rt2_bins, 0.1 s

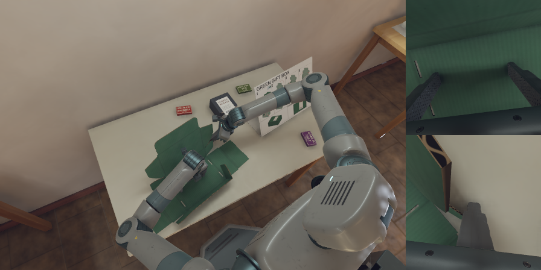R 611 -195 27, 28 30 -91, 67 -74 -4, 0. L 493 23 15, 5 0 -100, -2 -100 0, 122. Base. Camera 159 279 1149, 38 -35 -85, -62 -78 4

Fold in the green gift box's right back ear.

0 117 129 130 128 128 129 255 128 128 128 128 128 128 12 128 128 128
